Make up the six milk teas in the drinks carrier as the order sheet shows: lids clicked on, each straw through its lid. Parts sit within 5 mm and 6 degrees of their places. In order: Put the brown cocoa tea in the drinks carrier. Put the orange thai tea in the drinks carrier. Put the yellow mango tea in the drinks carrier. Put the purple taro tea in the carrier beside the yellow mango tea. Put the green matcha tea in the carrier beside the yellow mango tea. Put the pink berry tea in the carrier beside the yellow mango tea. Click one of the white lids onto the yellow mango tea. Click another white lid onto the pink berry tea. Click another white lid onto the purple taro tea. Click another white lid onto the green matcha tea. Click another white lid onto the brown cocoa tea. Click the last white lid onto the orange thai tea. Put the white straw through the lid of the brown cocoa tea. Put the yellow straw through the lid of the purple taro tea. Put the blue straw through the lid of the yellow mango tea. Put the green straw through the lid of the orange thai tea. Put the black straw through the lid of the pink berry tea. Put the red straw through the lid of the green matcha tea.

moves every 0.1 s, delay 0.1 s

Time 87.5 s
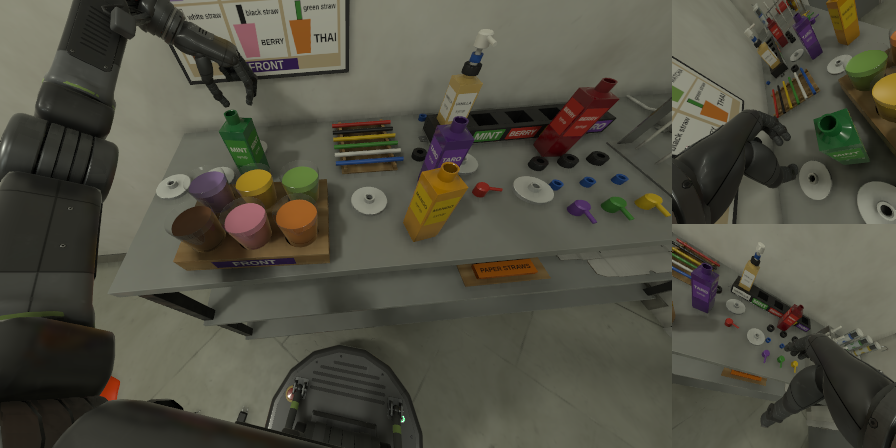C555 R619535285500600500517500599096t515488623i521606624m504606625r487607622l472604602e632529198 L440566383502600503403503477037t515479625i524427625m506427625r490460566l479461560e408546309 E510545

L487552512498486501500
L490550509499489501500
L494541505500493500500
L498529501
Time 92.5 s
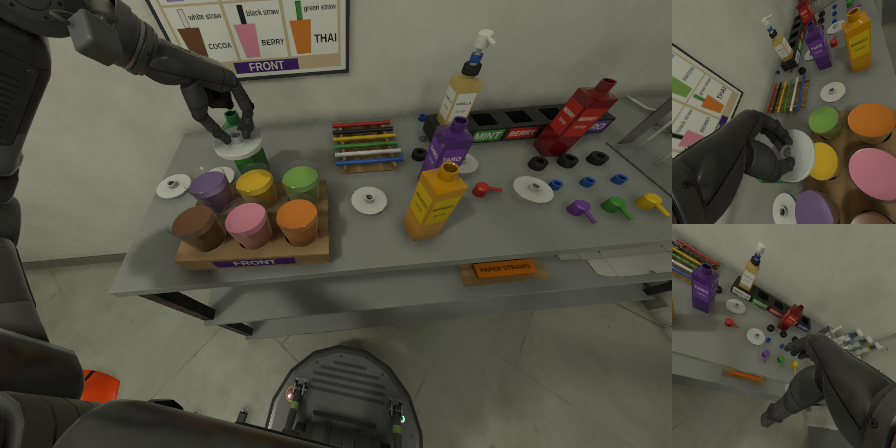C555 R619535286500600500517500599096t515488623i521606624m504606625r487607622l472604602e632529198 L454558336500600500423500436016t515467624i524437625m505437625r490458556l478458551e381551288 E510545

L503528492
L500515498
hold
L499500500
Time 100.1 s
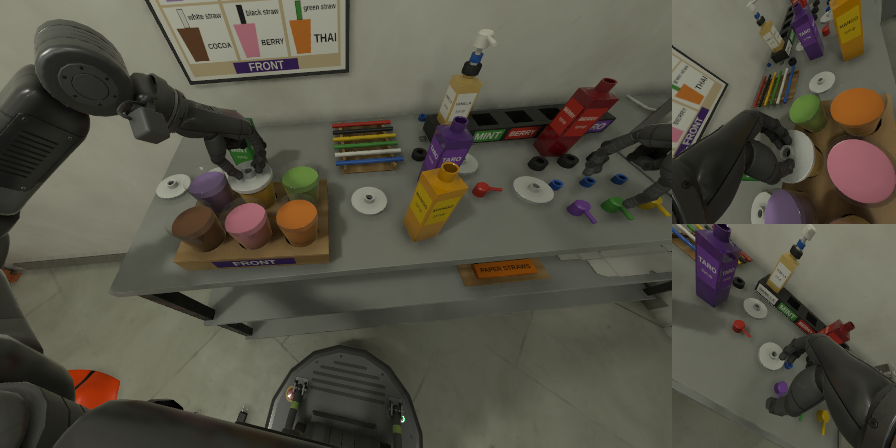C555 R617573320499600499486501599063t515507624i524583626m506587625r490540566l478539560e633566232 L455572333500600500424500435020t513470624i524435625m506434625r490457555l478458551e376555280 E510545

R497524545501488500500t500510500i500495500m500493500 L497479499t502510500m501494500r500501505l500501504
R498527540501489500500t500503500i500497500m500495500 L488470501t501504500i500497500m501498500l500501503
R498530532501492500500t500503500m500497500 L477466503r500501507l500500506
R499529518501495499500t500501500i500498500m500499500 L464465505r500501505
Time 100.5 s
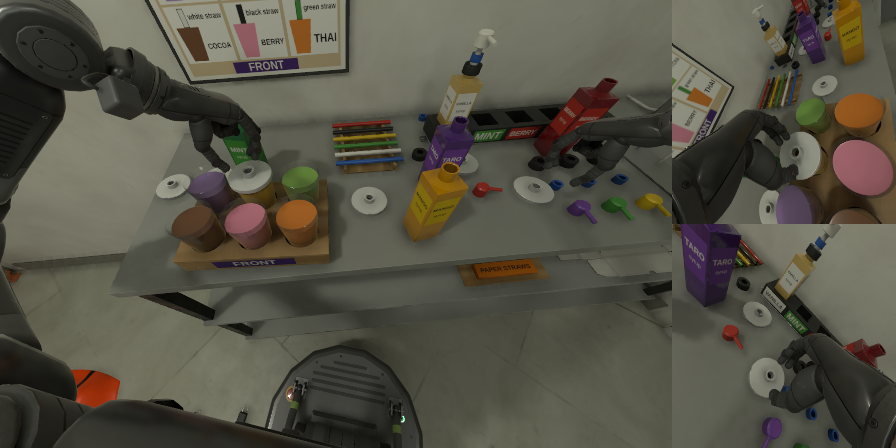C555 R615585340499600499468500595041t515518625i524574626m506575625r490540566l478539560e626571249 L452564333500600500424500435039t515480624i524426625m506427625r490459561l478461555e377553281 E510545

R499524506m500499500r500500498l501500499 L458467506i500501500r500501503
R500513500t500501500m500499500r500501500l501500500 L463474505r500500502
R500504499 L474481503
Rt500501500i500501500r500500501 L486490502
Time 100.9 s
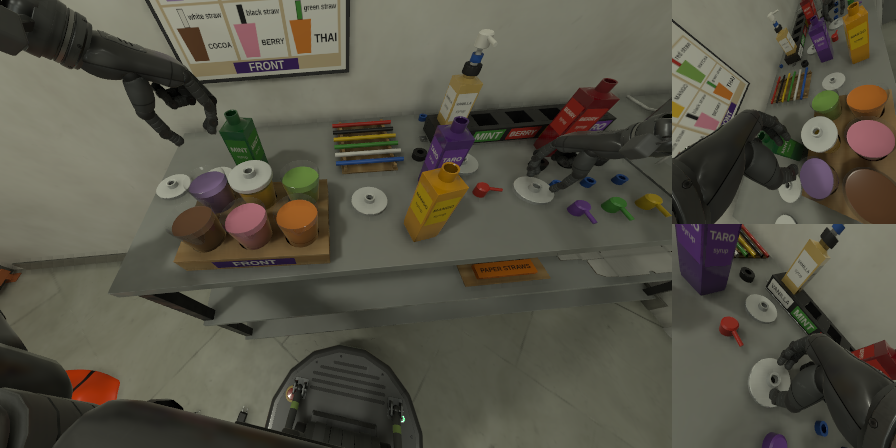C555 R615594344500600500465500594038t515519625i524572626m506573625r490540565l479539559e623575251 L439553335500600500424500435037t515480624i524427625m507427625r490460565l478461559e375550278 E510545

hold
hold
hold
hold
hold
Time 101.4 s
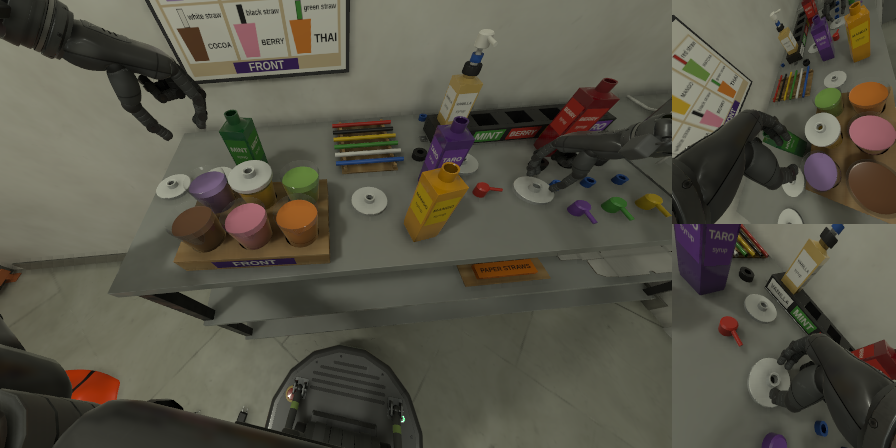C555 R615594344500600500465500594038t515520625i524573626m506573625r490540566l479539560e623575251 L435550336500600500424500435037t515480624i524427625m507427625r490460566l478461559e374549277 E510545

R500498498 L501499498
hold
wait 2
R500504500
R501510501
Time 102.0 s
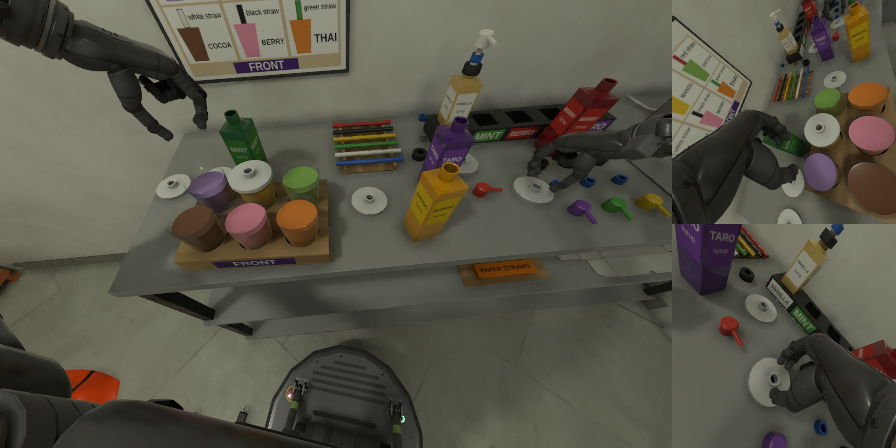C555 R615594344500600500465500594038t515520625i524573626m506573625r490540566l479539560e624575251 L435550336500600500424500436037t515480624i524427625m507427625r490460566l478461559e374549277 E510545

R501514500
R500513499
R499507499
hold
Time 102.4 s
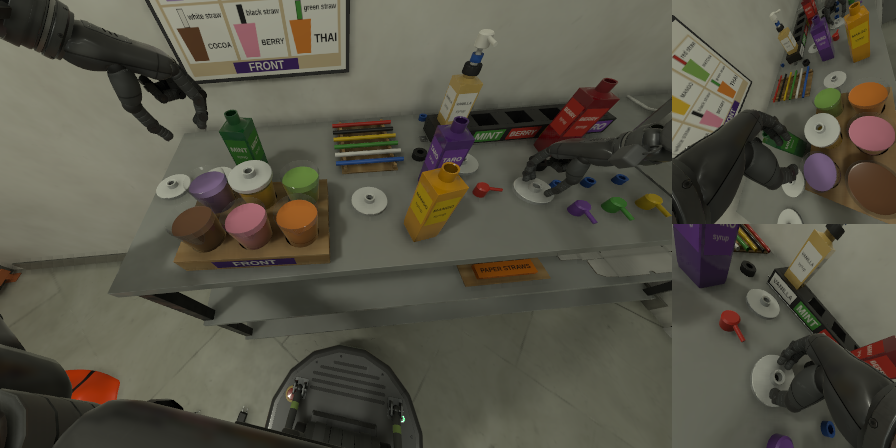C555 R616599344500600500465500594038t515520625i524573626m506573625r490540566l479539560e623577250 L435550336500600500424500435037t515480624i524427625m507427625r490460566l478461559e374549277 E510545

hold
R500499499t500503500i500496500m500497500
Rt500505500i500494500m500495500
Rt500505500i500494500m500495500
Rt500505500i500494500m500495500
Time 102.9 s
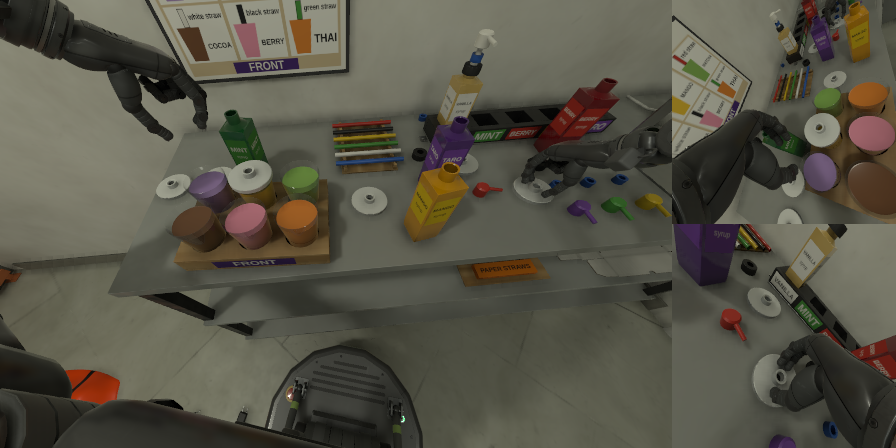C555 R616599344500600500465500594032t515523625i524570626m506570625r490540566l479539560e623577250 L435550336500600500424500435037t515480624i524427625m507427625r490460566l478461559e374549277 E510545

Rt500505500i500494500m500495500
Rt500505500i500494500m500495500
Rt500505500i500494500m500495500
Rt499500500i500498500m500495500
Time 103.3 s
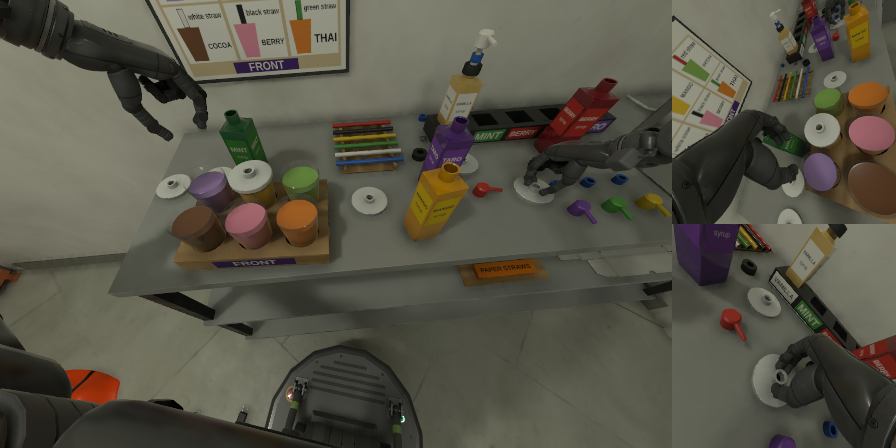C555 R616599344500600500465500594021t516528625i524563626m506565625r490540566l479539560e623577250 L435550336500600500424500435037t515480624i524427625m507427625r490460566l478461559e374549277 E510545

Rt500505499i499497499m500498499
Rt501513496i499495497m500496497r500500497l500500498
Rt502520494i499492497m499494497
Rm499493497r500500497l501500497
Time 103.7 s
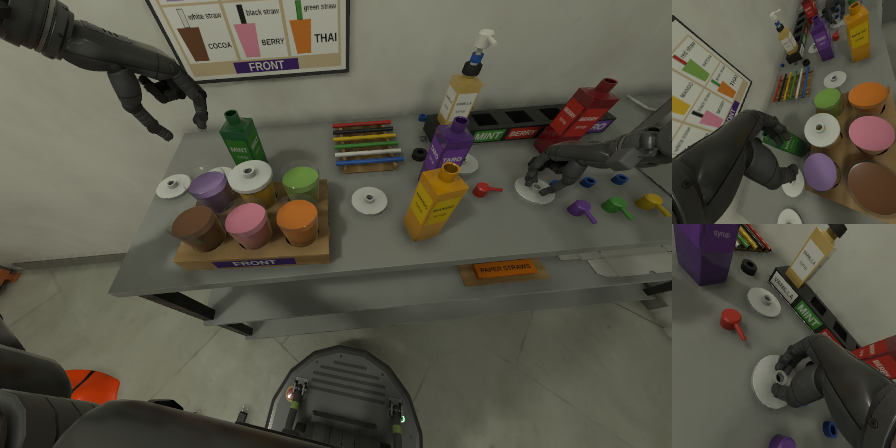C555 R616599344500600500465500594018t515529625i524561625m507562625r490540566l479539559e623577250 L435550336500600500424500435037t515480624i524427625m507427625r490460566l478461559e374549277 E510545

R500497499i498491498m499492497r500500497
R499487499i498491497r500500497l501500498
R497475498r500500497l500500498
R487462495500499501500r500500497l500500498
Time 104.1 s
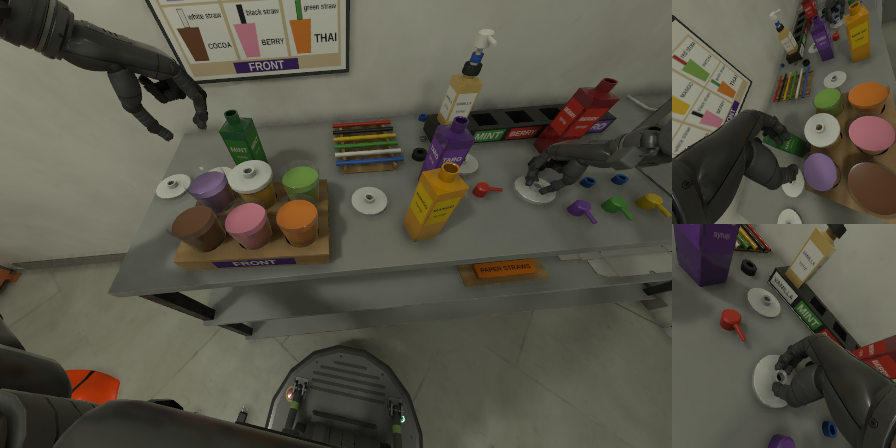C555 R616598344500600500465500594016t515530624i524561626m506562625r490540562l479539556e623577250 L435550336500600500424500435037t515480624i524427625m507427625r490460566l478461559e374549277 E510545

R477454492500498501500
R467453489500496501500r500501497l500501498
R462456486500495500500
R458459486499495500500
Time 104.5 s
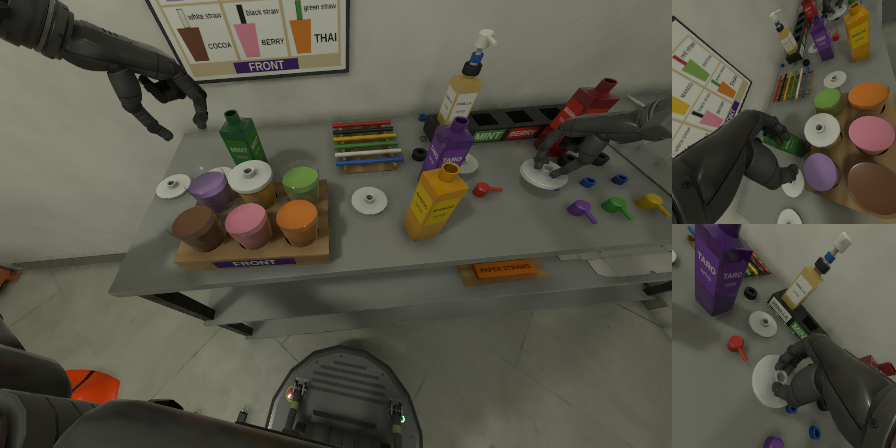C555 R607581341499600500463499593016t515530624i524560625m506562625r490540559l479540554e623572253 L435550336500600500424500435037t515480624i524427625m507427625r490460566l478461559e374549277 E510545

R456461486499495501500r500501499l500501498
R454463486499495501500
R454465487500495501500
R452466487500495501500r499501499
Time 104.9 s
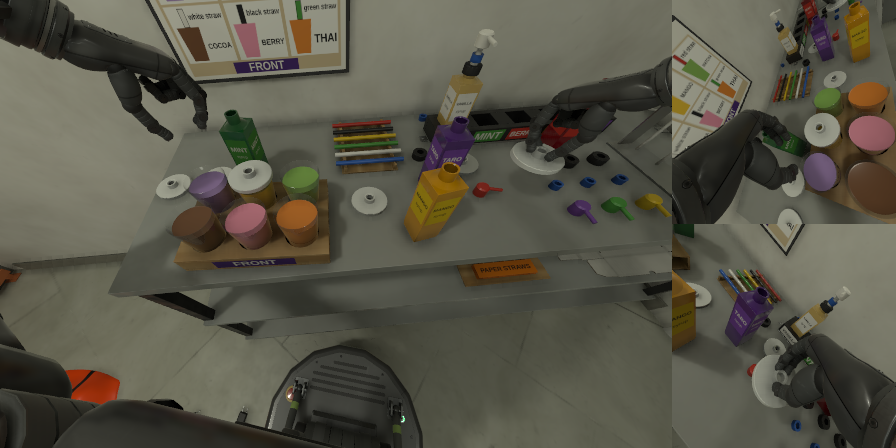C555 R590566336499600499456500590016t515530624i524560625m506562625r490541557l478541551e621567260 L435550336500600500424500435037t515480624i524427625m507427625r490460566l478461559e374549277 E510545

R451468487500495501500e488482522
R449472487500495500500e490476519 Le499497498
R447475487500494501500e488476519
R446480488500494501500e487476518
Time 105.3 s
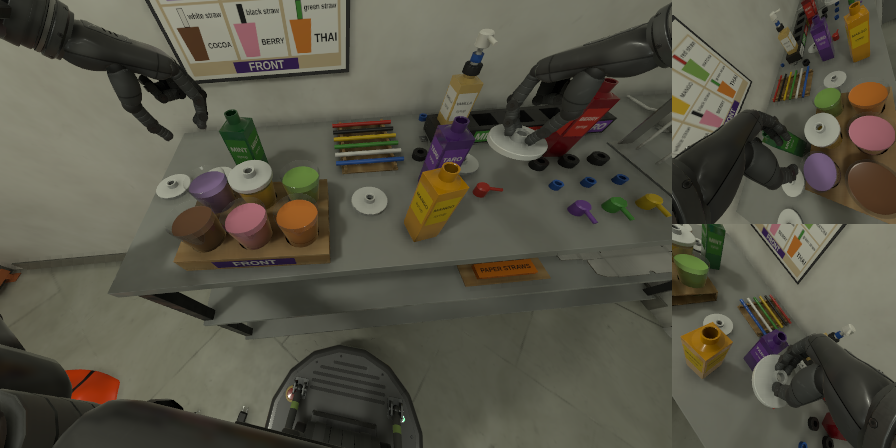C555 R570553331499600499450500587016t515530624i524560625m506562625r490542556l478541551e617560268 L435550336500600500424500435037t515480624i524427625m507427625r490460566l478461559e374549277 E510545

R445485488500495501500e483480520
R444490488500495500500e478485523
R443494488500495500500e473490525
R443497489500495500500
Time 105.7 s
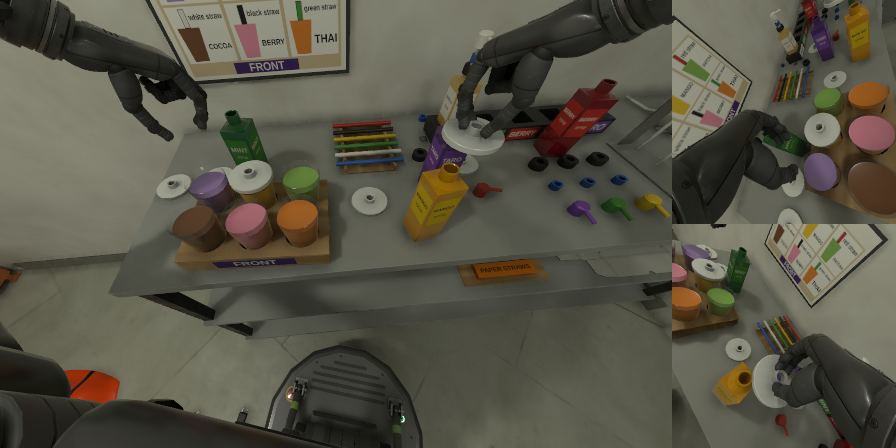C555 R550547327498600499444500583016t515530624i524560625m506562625r490542556l478541551e610552277 L435550336500600500424500435037t515480624i524427625m507427625r490460566l478461559e374549277 E510545

R442499488500495501500
R443501488500495501500
R443503488500494500500
R444504489501495500500
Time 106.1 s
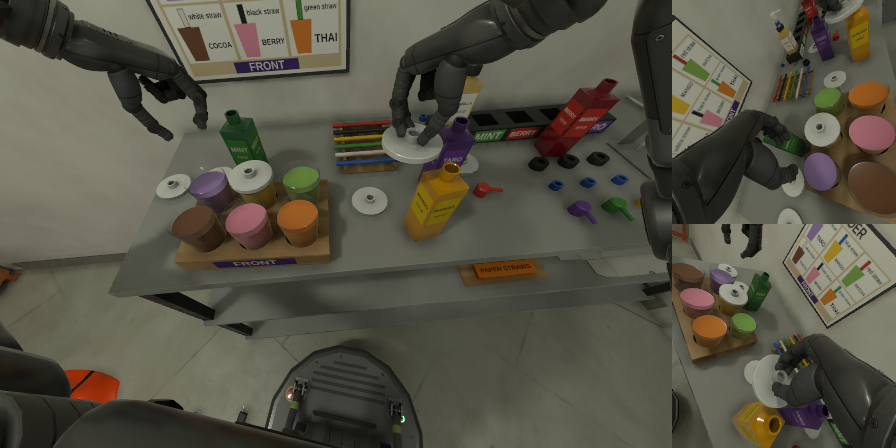C555 R523547322498600499438500578016t515530624i524560625m506562625r490542556l478541551e597548286 L435550336500600500424500435037t515480624i524427625m507427625r490460566l478461559e374548277 E510545

R443506488501495500500
R443507488501495501500e468483512
R444508488501495500500e473473508
R445508488501495500500e470476507
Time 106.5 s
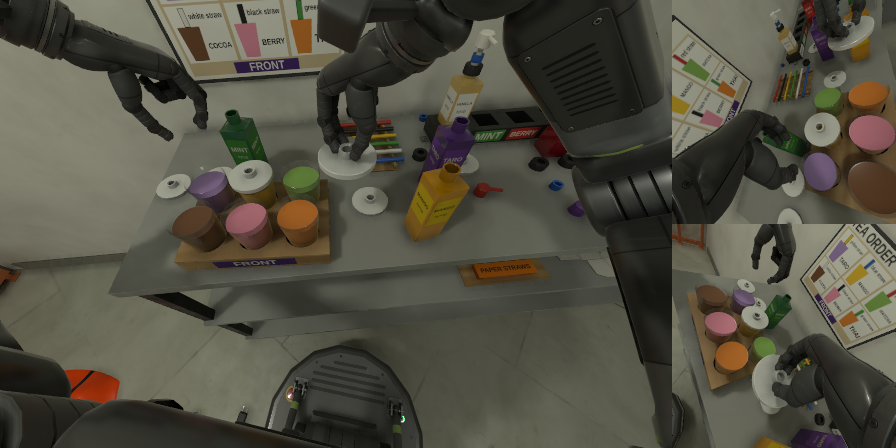C555 R502549318499600499433500574016t515530624i524560625m506562625r490542556l478541551e582545293 L436550336500600500424500435037t515480624i524427625m507427625r490460566l478461559e375548277 E510545

R445510488500495500500
R444511488500495501500
R445513488501495501500e459487504
R449518489501495500500e467475499
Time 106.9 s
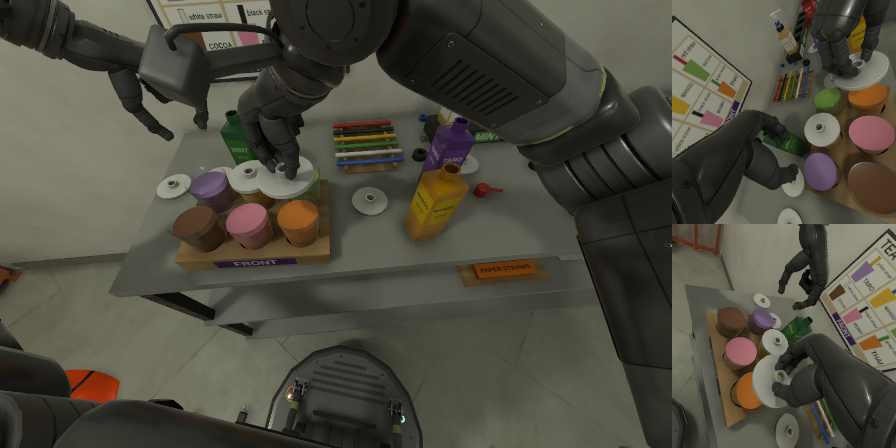C555 R476554313500600499427501568016t515530624i524560625m506562625r490542556l478541551e566538297 L436550336500600500424500435037t515480624i524427625m507427625r490460566l478461559e375548277 E510545

R455524490501496500500e472471496
R471526493e483483497
R488524497e494491498
R499515500e501496499
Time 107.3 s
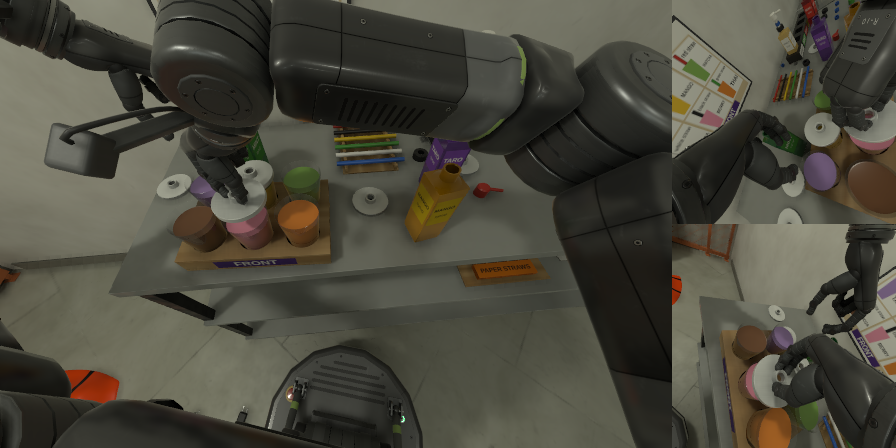C555 R458563309501600500423500564016t515530624i524560625m506562625r490542556l478541551e555529296 L436550336500600500424500435037t515480624i524427625m507427625r490460566l478461559e375548277 E510545

hold
hold
hold
hold
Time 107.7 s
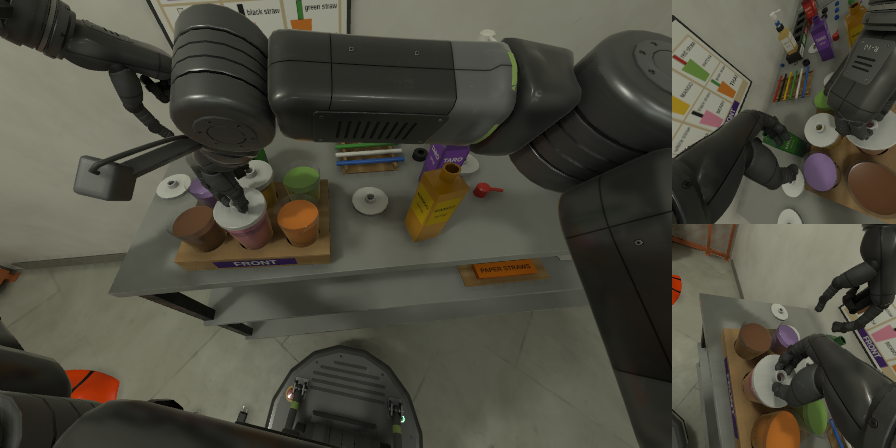C555 R457567309500600500423500564016t515530624i524560625m506562625r490542556l478541551e555528295 L436550336500600500424500435037t515480624i524427625m507427625r490460566l478461559e375548277 E510545

hold
R502499499
hold
hold
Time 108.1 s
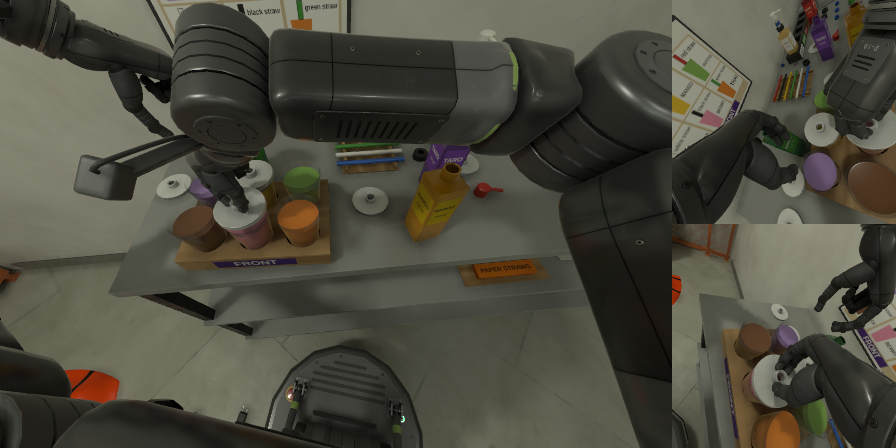C555 R457567309500600500423500564016t515530624i524560625m506562625r490542556l478541551e556528295 L436550336500600500424500435037t515480624i524427625m507427625r490460566l478461559e375548277 E510545

hold
R501503499e499499500
R501507499e500496499
R501510499e500496499
R500509498e499497499
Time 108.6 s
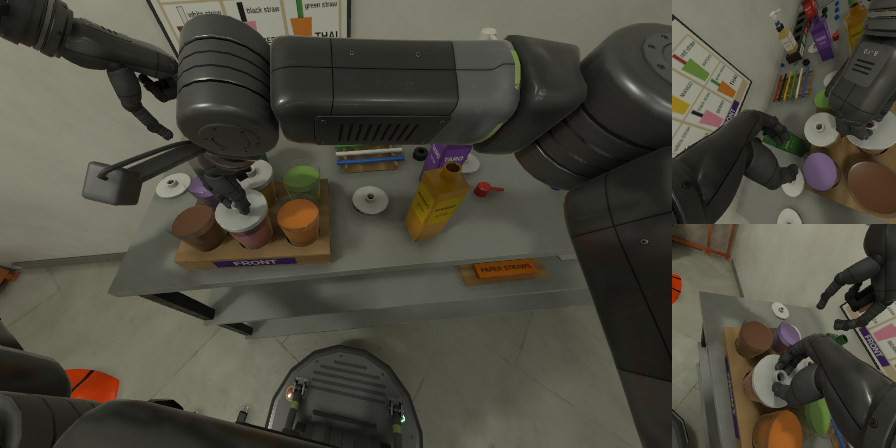C555 R457569309500600500424500564016t515530624i524560625m506562625r490542556l478541551e556527295 L436550336500600500424500435037t515480624i524427625m507427625r490460566l478461559e375548277 E510545

R501510498e499500500
R501510498
R501512499
R501515499
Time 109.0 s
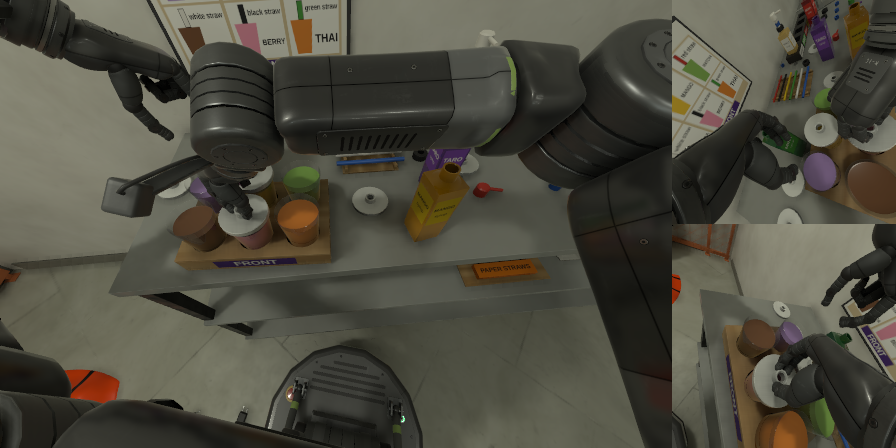C555 R457572309499600501423499564016t515530624i524560625m506562625r490542556l478541551e556526295 L436550336500600500424500435037t515480624i524427625m507427625r490460566l478461559e375548277 E510545

R501515499
hold
hold
hold
R502509499e500500500
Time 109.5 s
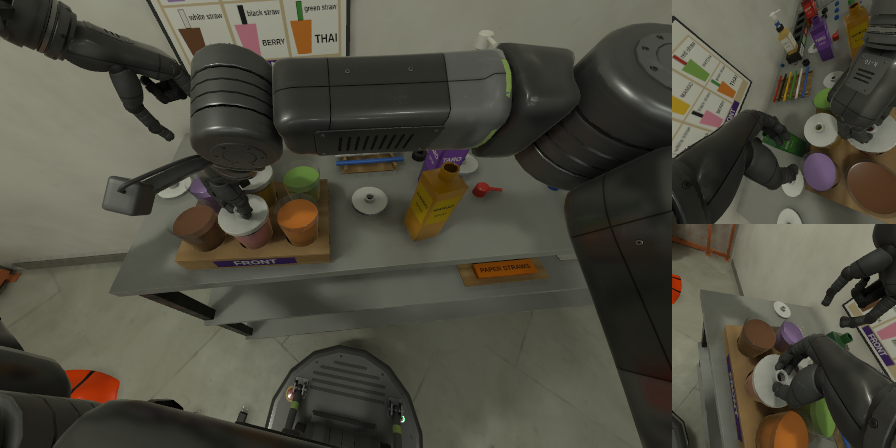C555 R457572310499600500423499564016t515530624i524561625m506562625r490542556l478541551e555527296 L436550336500600500424500435037t515480624i524427625m507427625r490460566l478461559e374549278 E510545

R502503499e500493498
R502497499e500487496
R502492498e500487496
R502491498e500491497
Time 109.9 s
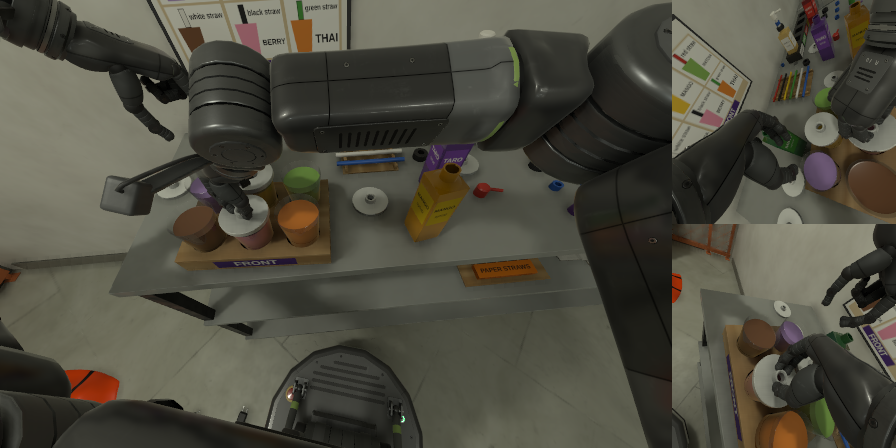C555 R457572309500600500423501564016t515530624i524560625m506562625r490542556l478541551e556524294 L436551336500600500424500435037t515480624i524427625m507427625r490460566l478461559e375549277 E510545

Re499494498
hold
hold
hold
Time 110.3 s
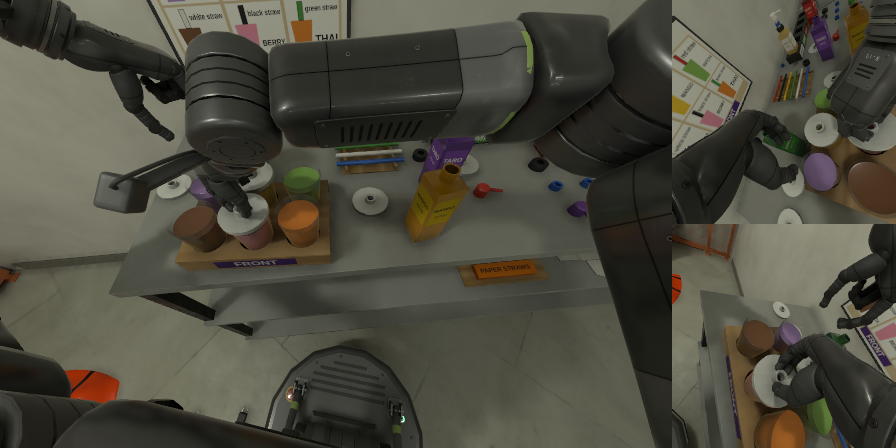C555 R457571309500600500423500564016t515530624i524561625m506562625r490542556l478541551e556521294 L436550336500600500424500435037t515480624i524427625m507427625r490460566l478461559e375548277 E510545

hold
hold
R500500499
R500502499
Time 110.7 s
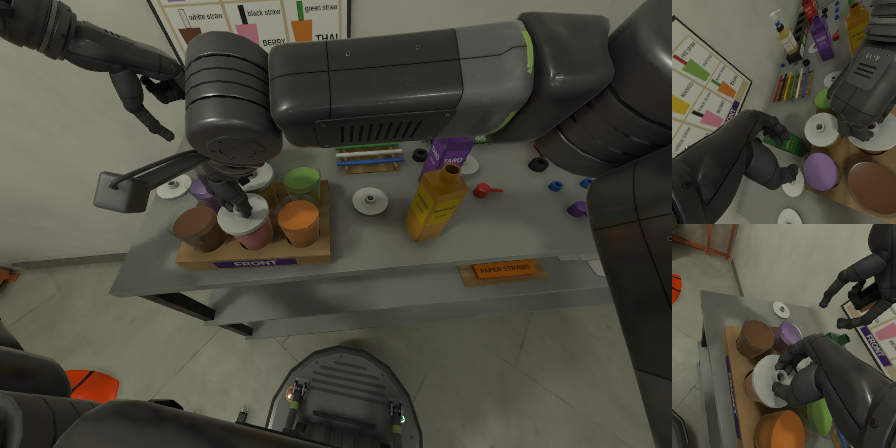C555 R457571309500600500423500564016t515530624i524561625m506562625r490542556l478541551e556521293 L436551336500600500424500435037t515480624i524427625m507427625r490460566l478461559e375548277 E510545

R500503499
R500503499
hold
hold
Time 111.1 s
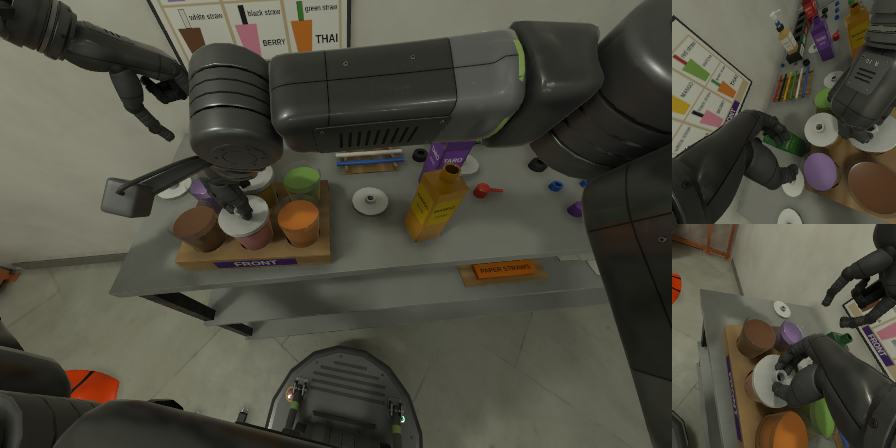C555 R457572309500600500423500564016t515530624i524560625m506562625r490542556l478541551e556522294 L436551336500600500424500435037t515480624i524427625m507427625r490460566l478461559e375548277 E510545

hold
hold
hold
R500500499
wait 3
Rt500509498i499496499m500496499 L494506504500498500500
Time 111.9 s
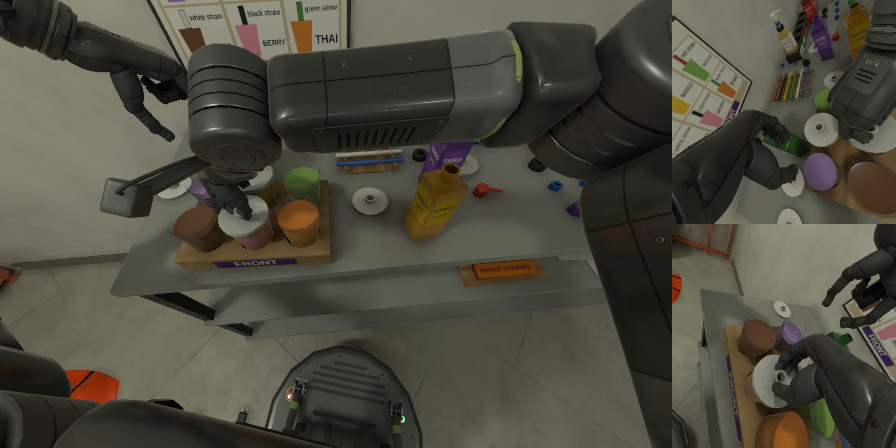C555 R457572309500600500423500564016t515530624i524560625m506562625r490542556l478541551e556522294 L436551336500600500424500435037t515480624i524427625m507427625r490460566l478461559e375549277 E510545

Rt500501500i500499500m500499500 L486514509500495500500
Rt500499500i500501500m500501500 L477524516500491499500
Rt500499500i500502500m500502500 L471531521500489499500
Rt500499500i500503500m500503500 L470537524500488500500
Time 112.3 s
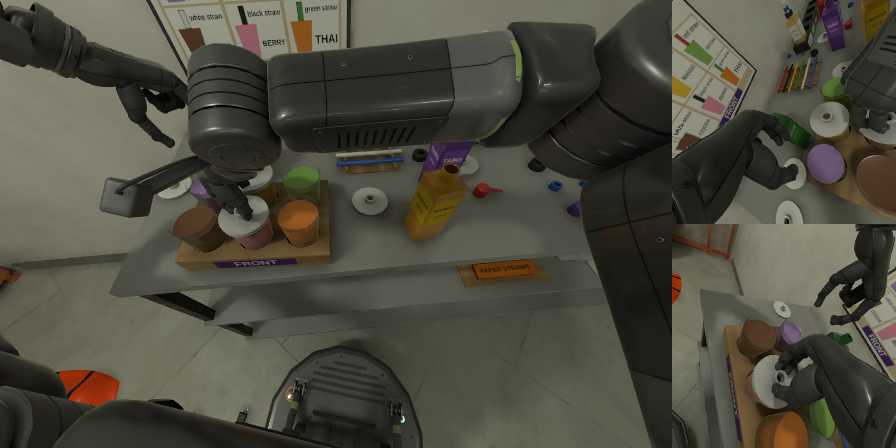C555 R457572309500600500423500564019t515528625i524561625m506563625r490542556l478541551e556522294 L429558341501600500430500429037t515480624i524427625m507427625r490460566l478461559e373550273 E510545

R501499499t500498500i500503500m500503500 L473538526501488500500
R501491499t501492500i500509500m500508500r500500503l500500502 L481541527501488500500
R502480498t501490500i500509500r500499504l500499503 L488544529500489500500
R508467497t500494500r500498507l501498506e504474490 L497545526500490501500
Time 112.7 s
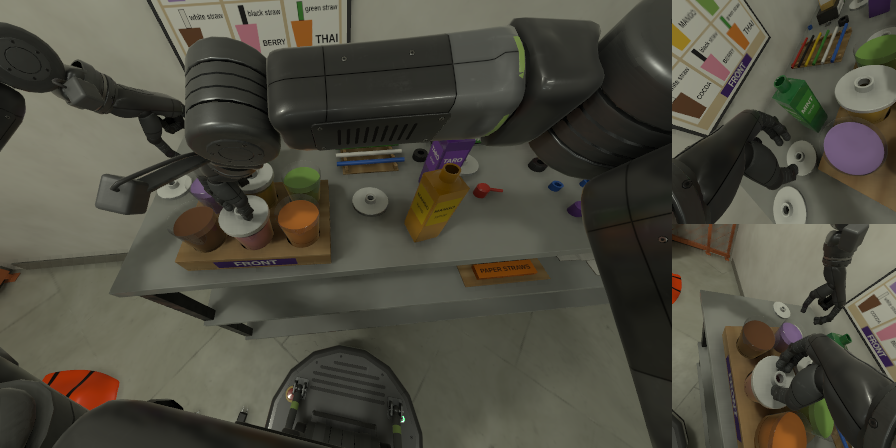C555 R457571309500600500423500564027t515525625i524566625m506567625r490542557l478541551e556522294 L420573351501600500441500419037t515480624i524427625m507427625r490460566l478461559e371552268 E510545

R516459496t500499500l500499504e513463484 L502545521500492501500
R525454495r500500504l500500503e520462481 L503538512501495501500
R531456493m501501500r500500502l500500502e526473483 L503528504
R533456493t500501500r500500502e529481485 L502514500
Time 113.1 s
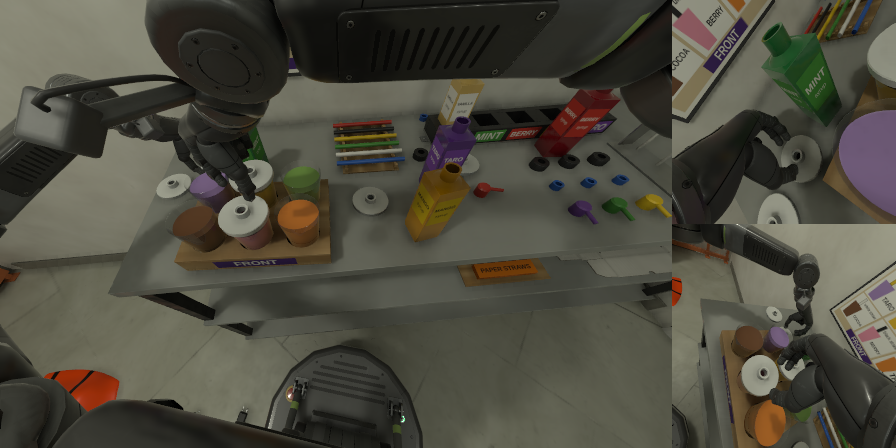C555 R464554308500600500424500564038t515520625i524573625m506572625r490540564l478540557e561509288 L419592360500600499450500413037t515480624i524427625m507427625r490460566l478461559e372557271 E510545

R532461493r500500502l501500501e525488488 L501504499
R526467494l501500501e519491490
R518477495e512494493
R509489497
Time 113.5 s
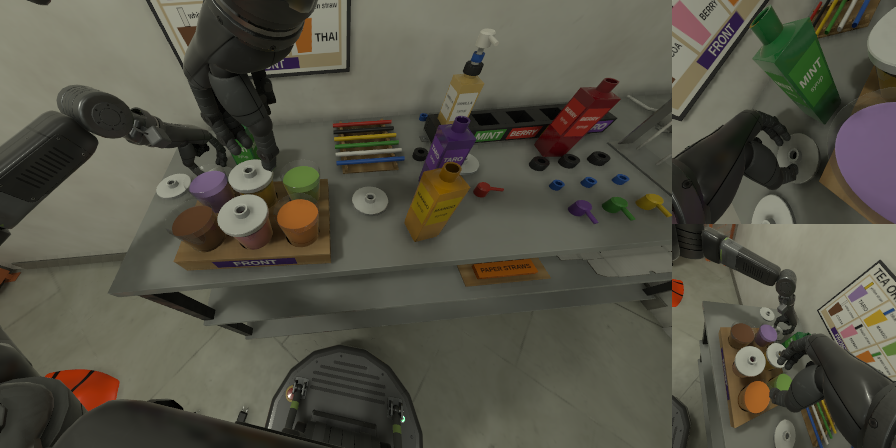C555 R474540306499600501424499564037t515521625i524573625m507573625r490540566l479540559e572503282 L418594360500600500450500413037t515480624i524427625m507427625r490460566l478461559e372557270 E510545

R503495499
hold
hold
hold
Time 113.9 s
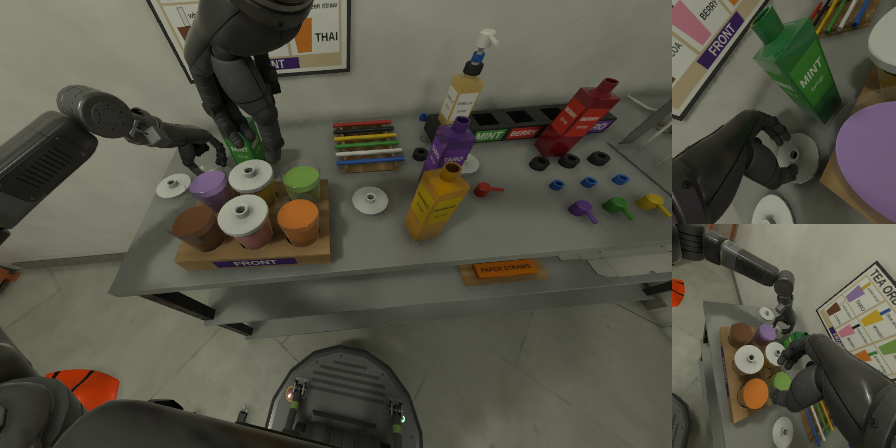C555 R476538305500600500423500564037t515521625i524573625m507573626r490540566l479540559e574502282 L418594360500600500450500413037t515480624i524427625m507427625r490460566l478461559e372557270 E510545

hold
hold
L502498499
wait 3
L500503499
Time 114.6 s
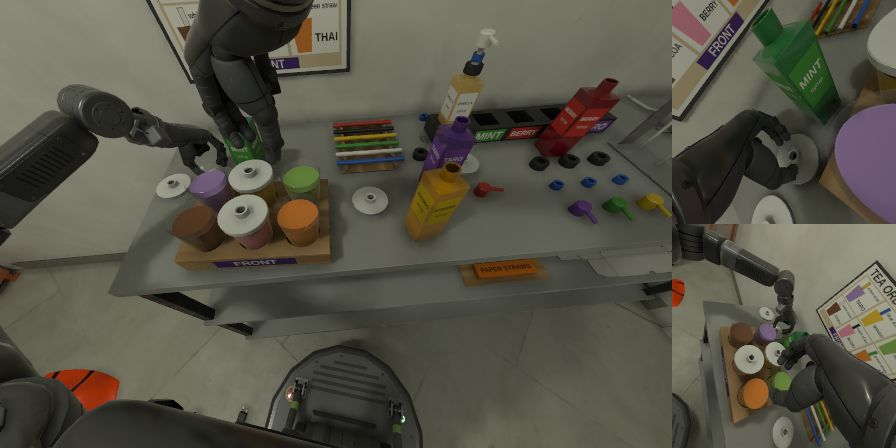C555 R476538305500600500423500564037t515521625i524573625m507573626r490540566l479540559e573502282 L419594360500600500450500413037t515480624i524427625m507427625r490460566l478461559e372557270 E510545

L500508499
L500511499
L500511499
L500506499
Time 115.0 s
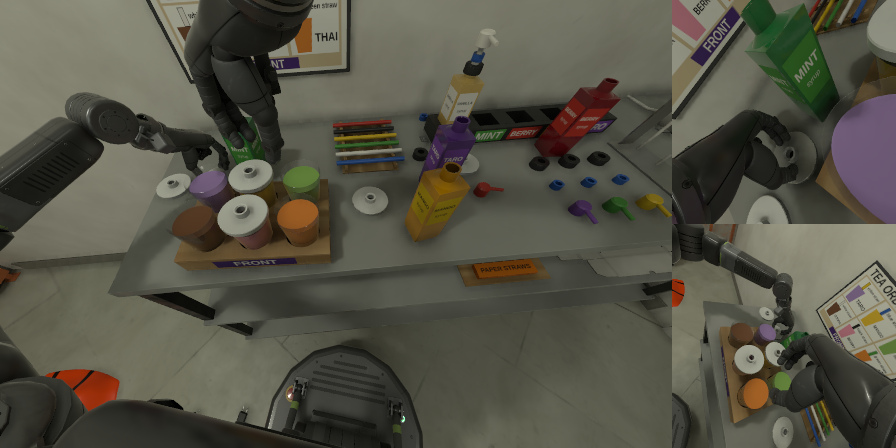C555 R476538305500600500423500564037t515521625i524573625m507573626r490540566l479540559e574502282 L419598360500600500450500413037t515480624i524427625m507427625r490460566l478461559e372558270 E510545

hold
Lt500499500
Lt500494500i499502500m500503500r500500499l501500499
L501499499t501488498i499505499m500505499r500500497l501500497
Lt500501500i500499500m500499500r499500500l500500501
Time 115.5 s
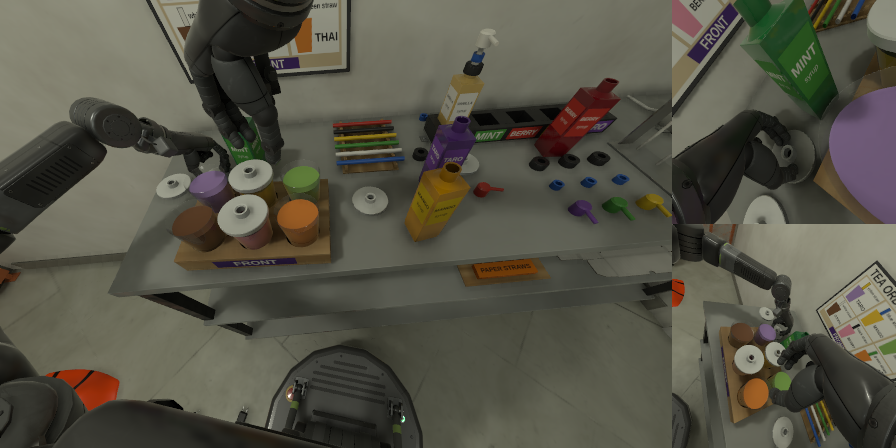C555 R476538305500600500423500564037t515521625i524573625m507573625r490540566l479540559e574502282 L418599360500600500450500413035t515478624i524428625m507428625r490460566l479461559e372558270 E510545

Lr500500501
L501499499l500500502
Lt499504501
Lt500503501
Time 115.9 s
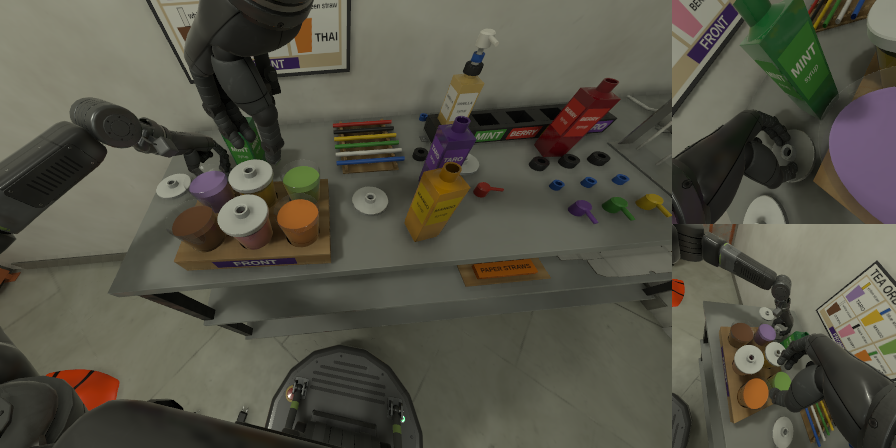C555 R476538305500600500423500564037t515521625i524573625m507573626r490540566l479540559e573502282 L419599360500600500450500413035t515478624i524427625m507428625r490460566l478461560e372558270 E510545

hold
Lt500503501
hold
Lt500496500i500504500m500504500
Lt500494500
Lm500504501
